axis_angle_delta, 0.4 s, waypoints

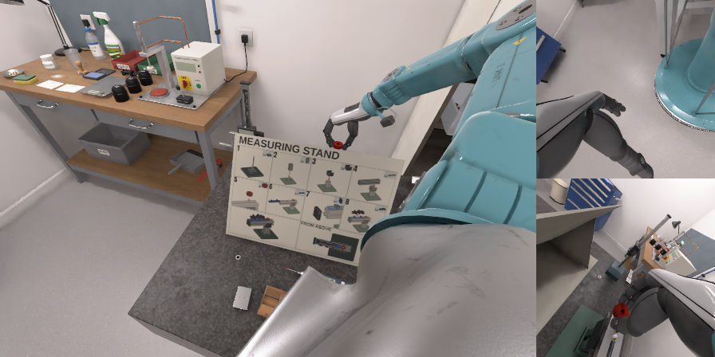R 327 -642 1036, 0 0 -100, 96 27 0, 24, tips 15 25 125, 21 64 125, 4 64 125. L 9 325 582, -47 0 -88, -88 0 47, 96, tips 15 12 123, 21 -106 124, 4 -106 125. Base. Head -48 45. Camera 89 -60 1477, 47 -53 -71, -74 -67 0

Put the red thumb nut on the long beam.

right position: -0.2 -0.8 0.1; rotation: 0.01 -0.01 1.00 3.0; gripper: 0.9; thumb: 0.1 1.0 -0.2; index: -0.1 -0.5 -0.1; middle: 0.1 -0.4 -0.1
left position: 0.0 0.0 0.0
head: -0.1 0.1
